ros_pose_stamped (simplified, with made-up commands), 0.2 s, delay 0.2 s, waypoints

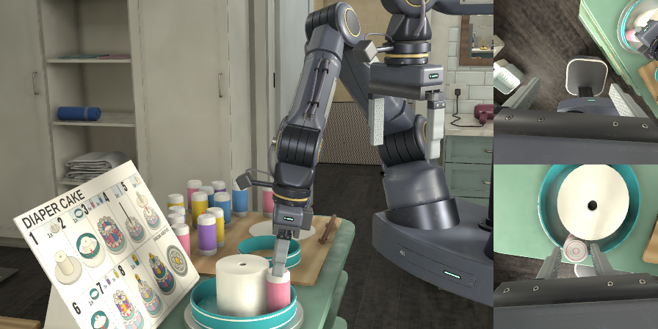R 502 -60 123, 15 -9 -98, -53 -85 0, 46. L 416 163 375, 0 0 -100, 0 -100 0, 110. Base. Camera 1102 884 576, -48 -85 -23, -87 50 -2
right_pose: {position: {x: 0.5022, y: -0.0596, z: 0.1230}, orientation: {x: 0.957, y: -0.276, z: 0.085, w: 0.023}}
right_gripper: {position: 0.0461}
left_pose: {position: {x: 0.4158, y: 0.1626, z: 0.3751}, orientation: {x: 1.000, y: 0.000, z: -0.001, w: 0.000}}
left_gripper: {position: 0.1100}
base: {forward: 0.0000, left: 0.0000, turn_left: 0.000}

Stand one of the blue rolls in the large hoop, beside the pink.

right_pose: {position: {x: 0.5005, y: -0.1626, z: 0.1630}, orientation: {x: 0.978, y: -0.197, z: 0.070, w: 0.012}}
right_gripper: {position: 0.0591}
left_pose: {position: {x: 0.4154, y: 0.1619, z: 0.3754}, orientation: {x: 1.000, y: 0.000, z: 0.000, w: 0.000}}
base: {forward: 0.0002, left: 0.0002, turn_left: 0.001}
